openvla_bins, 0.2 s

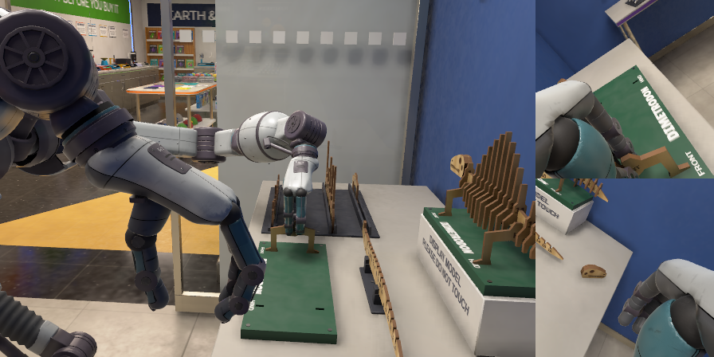R -77 118 455, -1 96 27, 100 3 -6, 50, tips 22 23 153, 30 93 155, 6 94 154. L 61 116 1069, -4 98 21, 6 -21 98, 3, tips 22 -42 153, 31 -64 155, 6 -65 153. Base. Camera 489, 1 -96 -28

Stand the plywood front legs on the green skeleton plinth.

128 128 128 128 128 128 108 128 128 128 128 128 128 128 128 128 128 128 128 128 128 128 6 128 129 128 128 127 128 128 127 128 128 128 128
